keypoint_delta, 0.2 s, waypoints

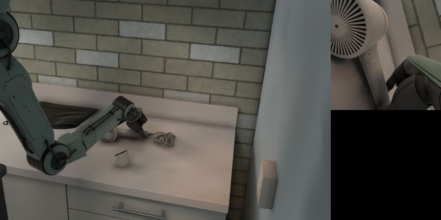R -71 645 1340, 50 83 25, -26 -13 96, 12, tips 21 34 148, 22 78 150, 8 52 77, -13 50 69. Camera 671, 2 37 93, 100 -4 0

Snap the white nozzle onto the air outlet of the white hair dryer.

R511500484489499531489502505t501526492i503474490m500501499r500501499
